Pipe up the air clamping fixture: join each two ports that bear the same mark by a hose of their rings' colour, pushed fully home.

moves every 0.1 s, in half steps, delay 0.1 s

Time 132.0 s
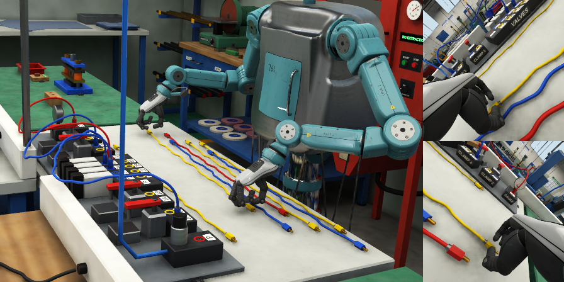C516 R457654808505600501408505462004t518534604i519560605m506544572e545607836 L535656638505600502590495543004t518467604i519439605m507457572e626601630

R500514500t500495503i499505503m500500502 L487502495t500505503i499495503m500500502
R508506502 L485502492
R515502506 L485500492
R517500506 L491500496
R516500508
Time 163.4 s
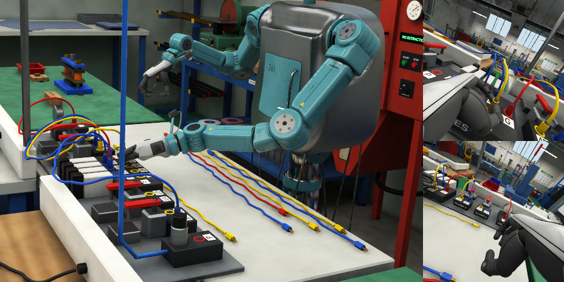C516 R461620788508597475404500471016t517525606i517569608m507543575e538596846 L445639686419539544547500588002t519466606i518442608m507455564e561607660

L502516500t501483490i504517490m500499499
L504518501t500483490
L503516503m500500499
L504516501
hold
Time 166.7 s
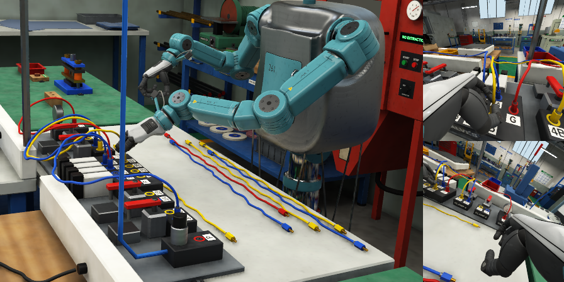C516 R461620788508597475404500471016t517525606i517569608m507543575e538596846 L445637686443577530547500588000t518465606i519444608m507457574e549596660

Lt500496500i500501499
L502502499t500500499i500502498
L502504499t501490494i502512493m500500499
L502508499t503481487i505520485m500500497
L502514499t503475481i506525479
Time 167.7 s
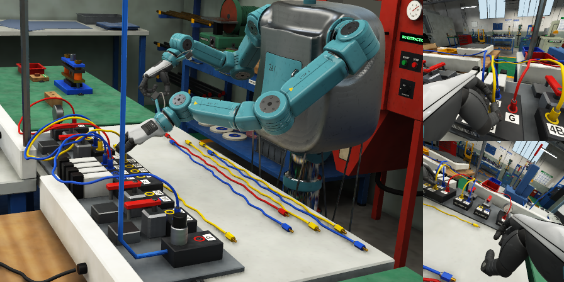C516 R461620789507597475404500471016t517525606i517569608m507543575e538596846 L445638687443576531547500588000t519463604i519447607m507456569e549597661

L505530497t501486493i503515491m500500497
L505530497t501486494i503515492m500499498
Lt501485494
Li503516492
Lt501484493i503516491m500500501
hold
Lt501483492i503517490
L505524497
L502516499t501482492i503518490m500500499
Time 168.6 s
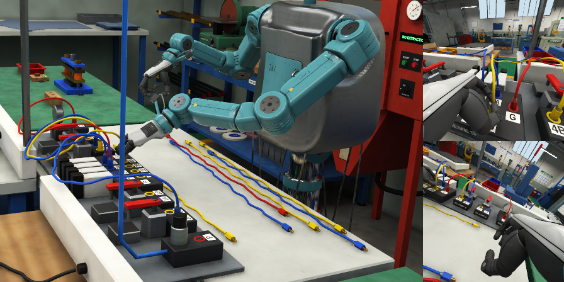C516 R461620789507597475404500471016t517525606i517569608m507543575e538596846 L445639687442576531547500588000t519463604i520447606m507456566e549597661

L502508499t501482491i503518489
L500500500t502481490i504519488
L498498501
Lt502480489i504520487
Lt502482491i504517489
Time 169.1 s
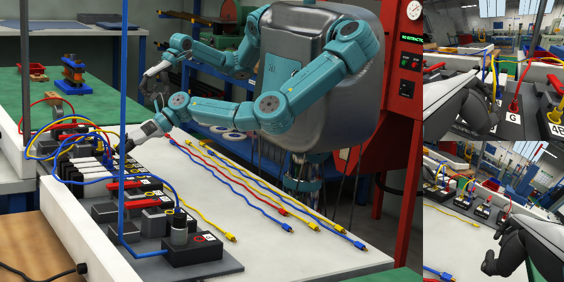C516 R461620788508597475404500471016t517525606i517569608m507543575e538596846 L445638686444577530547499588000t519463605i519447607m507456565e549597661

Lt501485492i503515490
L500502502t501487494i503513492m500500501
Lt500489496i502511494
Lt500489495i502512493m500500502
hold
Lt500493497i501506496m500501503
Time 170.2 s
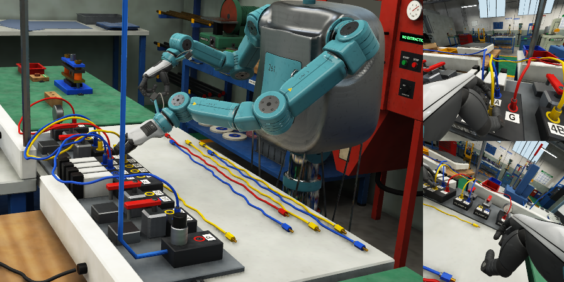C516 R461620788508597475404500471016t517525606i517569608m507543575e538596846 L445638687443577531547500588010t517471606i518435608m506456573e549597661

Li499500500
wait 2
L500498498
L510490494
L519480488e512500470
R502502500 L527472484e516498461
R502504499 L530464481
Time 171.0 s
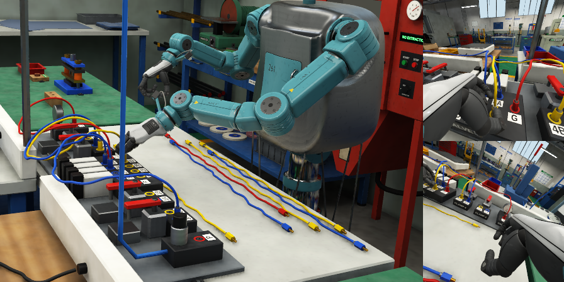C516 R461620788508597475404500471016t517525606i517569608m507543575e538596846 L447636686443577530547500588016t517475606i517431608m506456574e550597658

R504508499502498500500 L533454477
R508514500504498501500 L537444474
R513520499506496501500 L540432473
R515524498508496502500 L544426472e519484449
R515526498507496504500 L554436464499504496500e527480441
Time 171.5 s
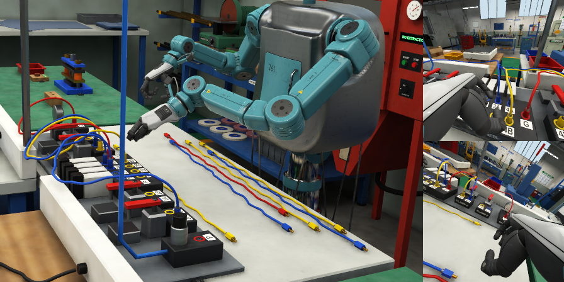C516 R463623788507597477405500469016t517525606i517569608m507543575e540596846 L456623679443577530547500588016t517475606i517431608m506456574e556596647

R515526498507496504500 L568452453496508491500e540480432
R515522498506496501500 L580470446493512488500
R513520497506498501500 L585482443491516485500
R511518497506498501500 L585492441491516485500
R511516499 L585496439491516485500e577470433
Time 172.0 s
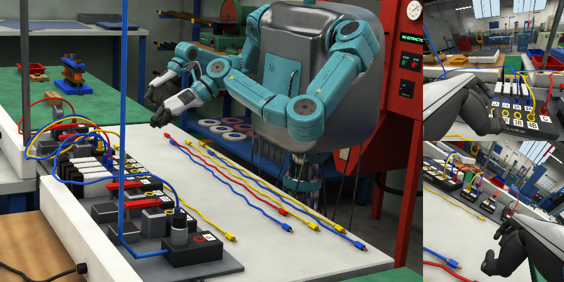C516 R466629788506598484406500466016t517525606i517569608m507543575e544597845 L474612667452582531554500584016t517475606i517431608m506456574e567592630

R508514500504498501500 L587502440489516485500e582464436
R508514500504498501500 L587502440489518485500
R509514498504498501500 L587506440489518485500
R509514498504498501500 L587508440489518485500
R509514498504498501500 L585510439489516487500
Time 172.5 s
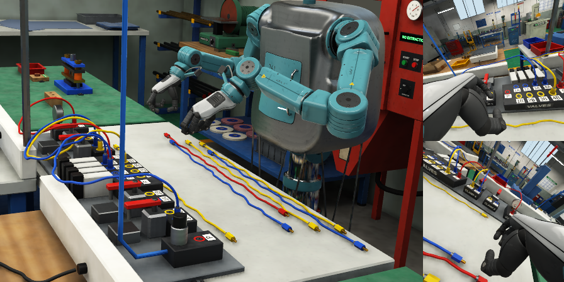C516 R469633788505599487406500465016t517525606i517569608m507543575e546598845 L498612651467590529566500575016t517475606i517431608m506456574e589583614

R508514500503498503500 L585512439487516486500
R509514498503498503500 L585516441487516486500
R509516498504498501500 L583520441487518486500
R509516498506498501500 L581524440488516489500
R508516500506498501500 L579528441488516491500
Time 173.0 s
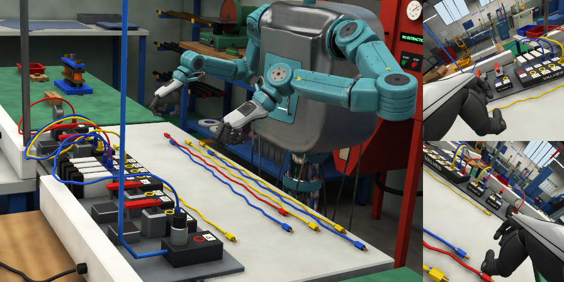C516 R471636787503599490407500463016t517525606i517569608m507543575e549599844 L518615637480595523575500566016t517475606i517431608m506456574e615568608

R511514499504496501500 L576536445486516490500
R511516499504498501500 L572542444486516490500
R509516498503498503500 L569550447488514491500
R509516498503498503500 L565556448488512491500
R511516499506498501500 L560564451487512493500
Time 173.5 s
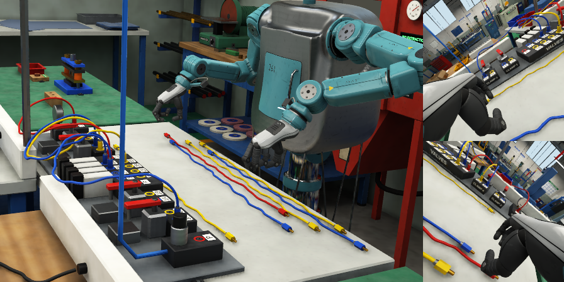C516 R473640787502600495408500461016t517525606i517569608m507543575e552600844 L539625622491599513584500554016t517475606i517431608m506456574e632552610

R511518499506498501500 L557566455489512493500
R509516498504496501500 L552562457489512493500
R508514500503498503500 L547556462491510496500
R506510500 L534542471493508496500
R504508499502500500500 L521528481495504497500
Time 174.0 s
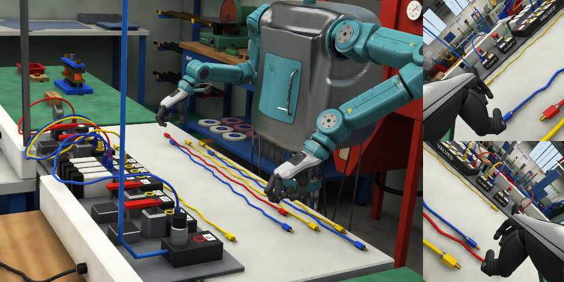C516 R476645787500600499409500459016t517525606i517569608m507543575e554600843 L555642608499600503590500543016t517475606i517431608m506456574e635549611

L511514490
L505506497
R500500500
hold
hold
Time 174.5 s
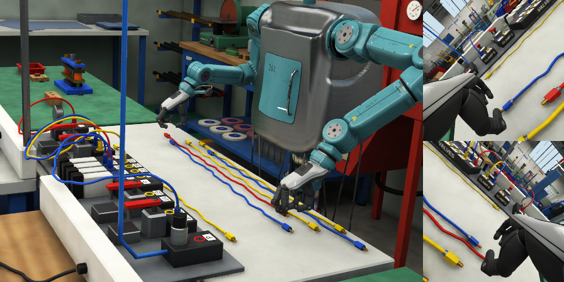C516 R476646787500600500409500459016t517525606i517569608m507543575e555601842 L558646605500600501591500542016t517475606i517431608m506456574e635550611

L500500500500502500500
hold
hold
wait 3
Re498500500 Le505506503
hold
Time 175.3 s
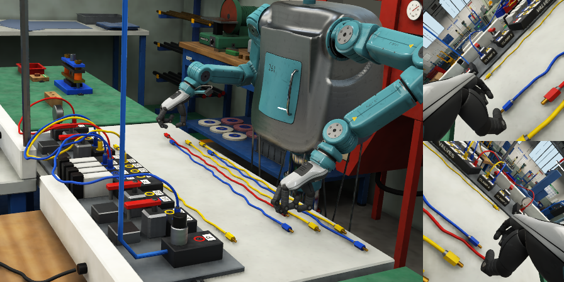C516 R476646787500600500409500459016t517525606i517569608m507543575e555601842 L559646605500600501591499541016t517475606i517431608m506456574e635550611

hold
hold
Re502500500 Le505506503
hold
hold
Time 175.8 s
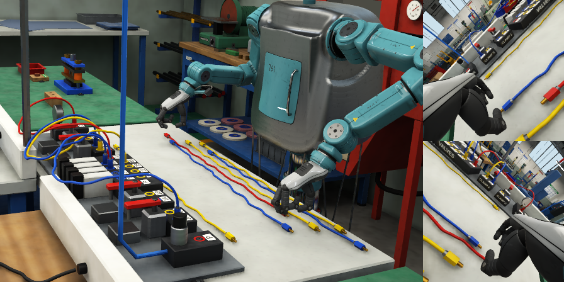C516 R476646787500600500409500459016t517525606i517569608m507543575e555601842 L558646605500600501591500541016t517475606i517431608m506456574e636551612

hold
Le501504502
Re498502501 Le507510504
hold
hold
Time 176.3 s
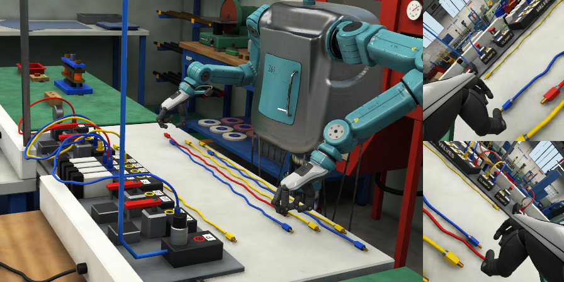C516 R476646787500600500409500459016t517525606i517569608m507543575e555601843 L559646605501600501591499541016t517475606i517431608m506456574e637552612

Re500498500 Le505508503
hold
Le505510505
Re500500500 Le509512506
L498500501
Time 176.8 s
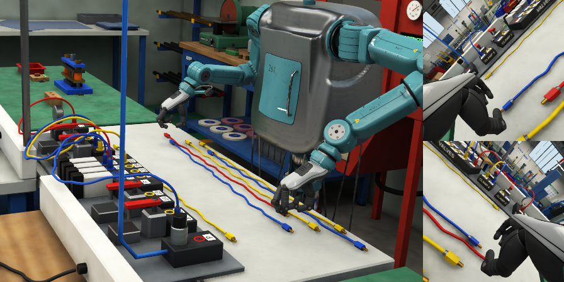C516 R476646787500600500409500459016t517525606i517569608m507543575e555601843 L559646605501600501591499541016t517475606i517431608m506456574e638554613

hold
hold
hold
R503512480501498496500t500501500i500498500 L491524510501494496500t500499500i500501500
R505526462503498495500t500502500m500500499 L484546521502488492500t500498500i500502499
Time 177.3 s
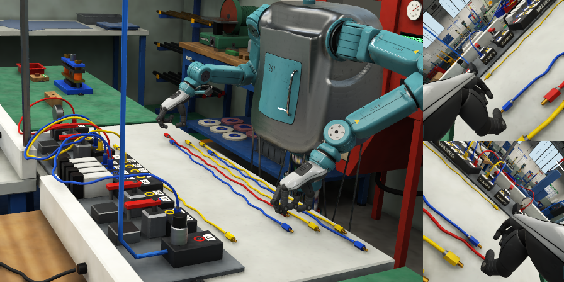C516 R476646787500600500409500459016t517525606i517568608m507543575e555601843 L558647606501600501591499541016t517475606i517431608m506456574e639555613

R503534455503498495500t501509498i501492497m500500497 L483550518501490494500t500499500i500501500e428500474
R503534464501500494500t501503500i500499500m499500500 L491542512503494497500t500498499i500503499e454508484
R505532481501500496500t501506498i501494498m500500499 L499534506502498499500t500500501i500500501e473514493
R504528493t500497501i500502501m500500501 L500526500t500500501
R500520498t499500500i500497500 L500516500i500499500
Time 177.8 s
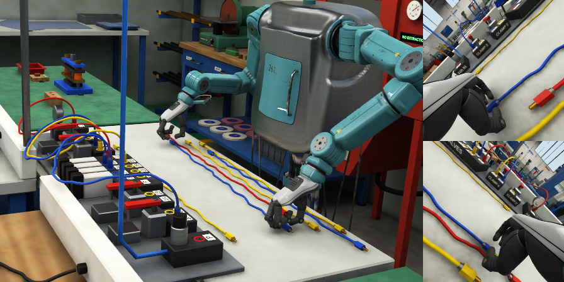C516 R478655779505600502409505458006t518532605i518562606m506543573e551607837 L556658609505600503588495547013t517473606i517433608m506456574e625556608

R498512500t499497502i499503502m500500501 L500508500t500501500
R493506496t500499501
R487502495 L501506502
R485500494i500501500 Li499498503
R485500494 Li499497503
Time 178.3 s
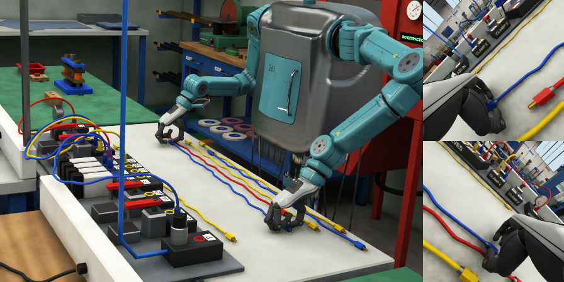C516 R476657778505600502409505458010t517529606i517565608m506543574e551608835 L555659609504600502588496547013t517474607i518434606m506456574e624556607

R485500492
R487500493
R491500496 Li499496503
hold
R504502501
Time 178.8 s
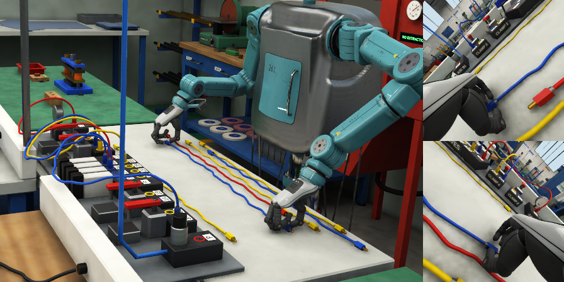C516 R473657777505600502409505458010t517529606i518565608m506543574e547609834 L555659609503600502588496547013t517474607i518434607m506456574e624556607

R508504502
R508506502 Li499495504
R502508500
R500510500
R498510500
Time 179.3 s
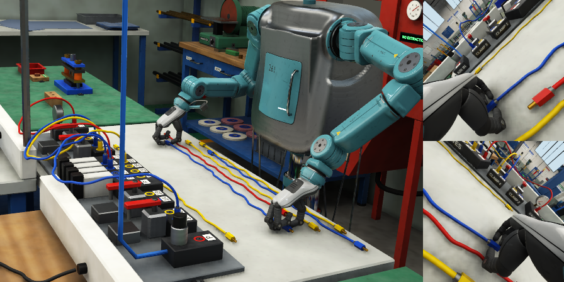C516 R474658777504600502409505458010t517529606i518565608m506543574e549609834 L555658609503600502588496547014t517474607i517434607m506456574e624556608

Li499494504
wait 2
Rt500505500i500496501 Lt500495500i500503502
Li500504501
Li500505500
Rt500503500i500496501 Lt500497500i500505500
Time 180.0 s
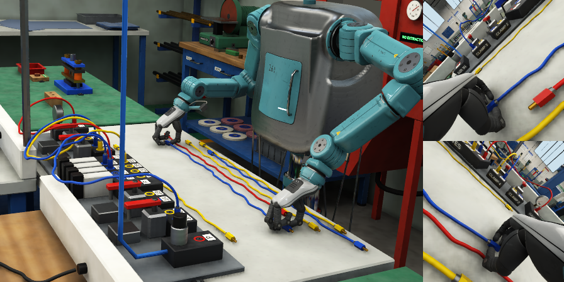C516 R474658777504600502409504458006t518531607i518562607m506543574e549609834 L555658609503600502588496547009t517470607i518436608m506456574e624556607

Ri500496501
Rt500499499i500500501 Lt500498500i500504501
Rt500501498i500498499m500500499 Lt500498500i500501501
Rt501503498i501496498m500500497 Lt500501499
L506508501t500499498i500502499m500500497
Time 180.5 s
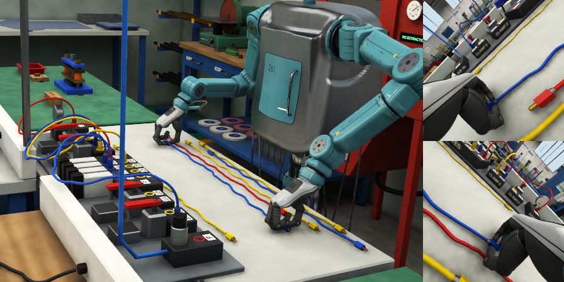C516 R474658777504600502409504458004t518532606i518560607m506543574e549609834 L555658609503600502588496547004t517467607i518440607m506456574e624556607

Rt500503499m500500497 Lt501499498
Rm500500497 Lt501497499i501503500m500500497
Rm500500497 Lm500500497
Rm500500497 Lm500500497
Lm500500497
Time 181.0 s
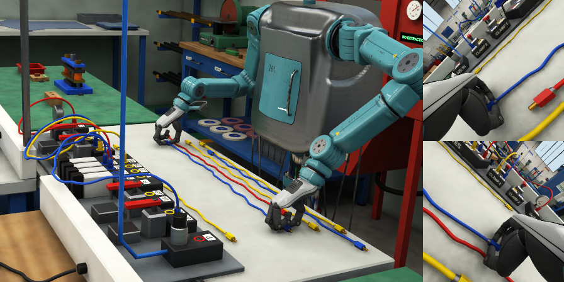C516 R474659777504600502409504458003t518533606i519559607m507543569e549609834 L555659609504600502588496547004t518467606i519441606m506456570e624556607

Rt500503499m500500497 Li500503500m500500497
Rt500504498i500496499m500501498 Lt500496499i500504500m500500497
Rt501507497i501493498 Lt500493497i500507498m500499498
Rt501510495i502491496m500501499 Lt501490495i501509496m500499498
Ri502491496m500501498 Lm500499498
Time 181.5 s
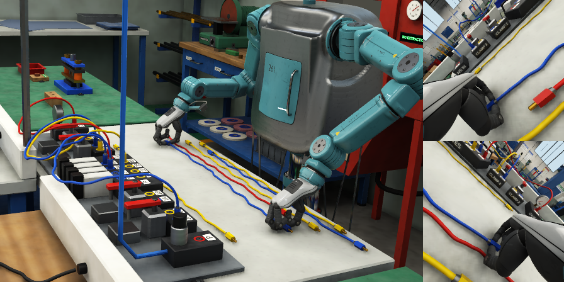C516 R474659777504600502409505458003t518534606i518558606m507544565e549609834 L555659609504600502588496547003t518467606i519442606m506456565e624556607

Rt501510495i501491496 L504504501t501490495i501508497
R502498499 L504498501
R502490500m500500499 L504490501m500500499
R502480500t501510495 L502480500
R500476500 L500476500
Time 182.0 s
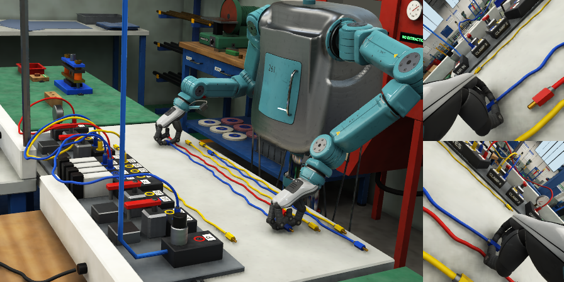C516 R474658777505600502409505458002t518534606i519558607m507545563e549609834 L556658609504600503588495547002t518466606i519442606m506455563e624556608

R500484500 L500484500
L500494500
hold
R500500500
hold
R500490500500500502500 L500490500499500504500
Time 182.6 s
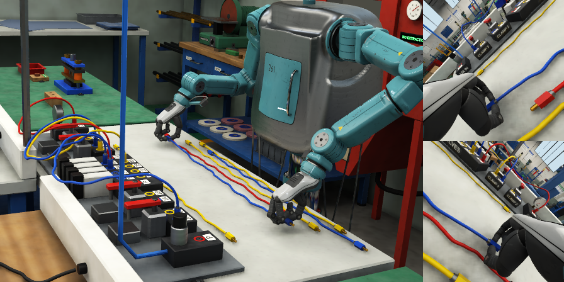C516 R474655777505600502409505458002t518534606i519558607m507545563e548608835 L556655609504600502588495547002t518466606i519442606m506455563e627555608

R500474500496500507500 L500474500496500507500
R500460500496500509500 L500460500496500509500
R496456501 L496456501
R488454499 L490452499
R478448498498500500500 L480448499502500500500
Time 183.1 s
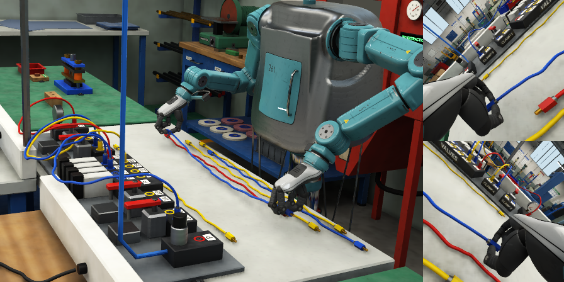C516 R474647777500600500409500458002t518534606i519558607m507545563e549607836 L555647609499600500588500547002t518466606i519442606m506455563e633554611

R471442499496500499500 L473444499
R466438498497498497500 L467438502504500501500
R457432497497498497500 L461432500503500503500
R449426497497500497500 L455426499503500503500
R443420496494500499500 L447420499505500503500
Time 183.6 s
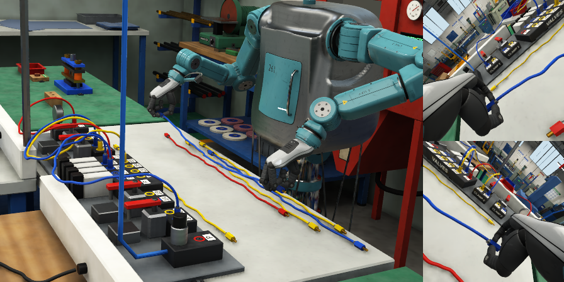C516 R467634776501600498410500457002t518534606i519558607m507545563e536604838 L549634609499600502588500547002t518466606i519442606m506455563e636553612

R435416494494500499500 L440414499507500504500
R430416493493500496500 L433416497507498504500
R422420489491502496500 L425420494507496504500
R415428485491506496500 L418428490507494504500
R408438481491510496500 L411438484509490506500
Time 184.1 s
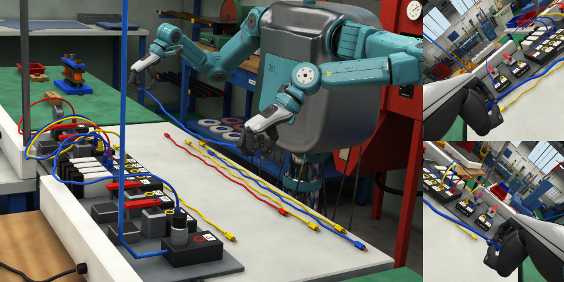C516 R451613775504600493410500457002t518534606i519558607m507545563e514596834 L534613609496600507588500547002t518466606i519443606m506455563e627550608

R403448476488512497500 L406450480511488507500e417492485
R400458471486514497500 L401458477510484509500
R399468468486516497500 L397472474512482509500
R395478465486518499500 L396480470512480509500
R396488463486520499500 L396486472512480509500
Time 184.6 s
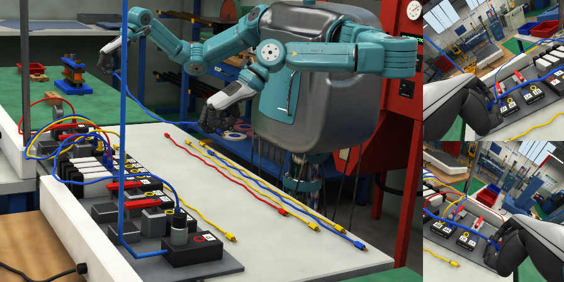C516 R424598768508598481405501468002t518534606i519558607m507545563e494588820 L506598604488598516581500558002t518466606i519443606m506455563e605547604

R398492462484522498500 L393490475510478511500e408498512
R403492459482524499500 L391494481511478513500e409500518
R409494459482524499500 L392494487511476515500e405500526
R421496462481524501500 L394494496512476517500
R435498465479524501500 L393496506512474517500
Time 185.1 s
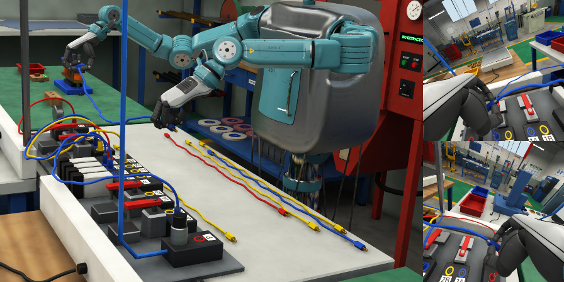C516 R398595757506594466401501487002t518534606i519558607m507545563e482579800 L478595599475594524569499572002t518466606i519443606m506455563e580547608

R449502466477526502500 L395500517512474519500
R455504464475526502500 L396500529511474521500
R464510464472526503500 L409502549513476524500
R473514466472524503500 L424502572512476526500e451512537
R485524471472522505500 L446502590510478525500e469510525
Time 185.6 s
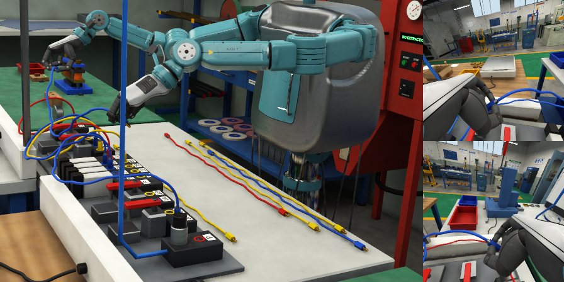C516 R384595747496584446400500509002t518534606i519557607m507545563e479573789 L450594606454585528551499586002t518466606i519443606m506455563e558551620

R494528476474518506500 L468502603511482523500e480512515
R502532482474514506500 L489502609509486521500
R510534486476510506500 L505502613508490518500
R517536492478508505500 L515502611508492518500
R522538495480506505500 L522506611508492518500e494522509
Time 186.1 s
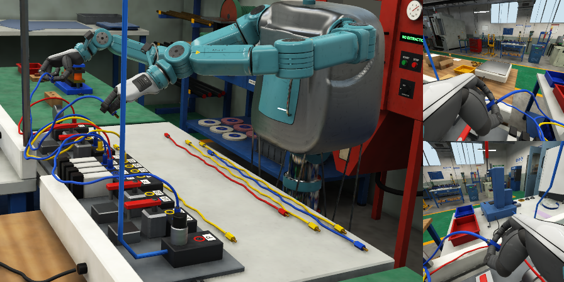C516 R382601741484570431403500523002t518534606i519557607m507545563e483584788 L442594629436573526538501592002t518466606i519443606m506455563e553555624

R530540497482506506500 L525514607506494518500
R535542501480504505500 L525526605504496517500
R538544503480502505500 L523542597503496521500
R538544505482500506500 L520560583502496523500e497596536
R533542506486498505500 L517580564500498525500e514624543
